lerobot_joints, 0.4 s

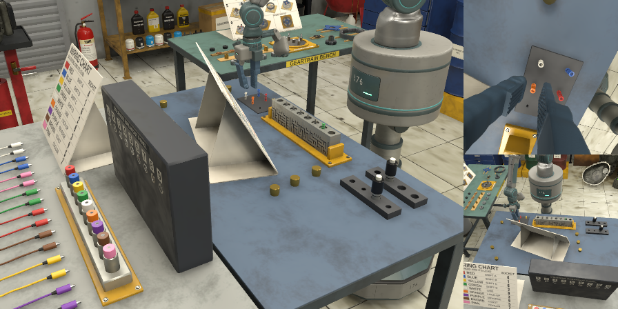R joints 22 44 109 1 28 -113, 511 -191 72, -1 1 -100, -100 -1 1, 22. Torso joints 305. Base. Camera 1344 1219 726, -40 -77 -50, -88 48 -2
{"j1.pos": 21.8, "j2.pos": 43.9, "j3.pos": 108.6, "j4.pos": 0.5, "j5.pos": 28.2, "j6.pos": -112.6, "grip.pos": 25, "t1.pos": 305.0, "forward.pos": 0.0, "left.pos": 0.0, "turn_left.pos": 0.0}

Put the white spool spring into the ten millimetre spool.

{"j1.pos": 24.2, "j2.pos": 46.4, "j3.pos": 106.4, "j4.pos": -0.1, "j5.pos": 27.6, "j6.pos": -114.5, "grip.pos": 24, "t1.pos": 305.0, "forward.pos": 0.0, "left.pos": 0.2, "turn_left.pos": 0.0}
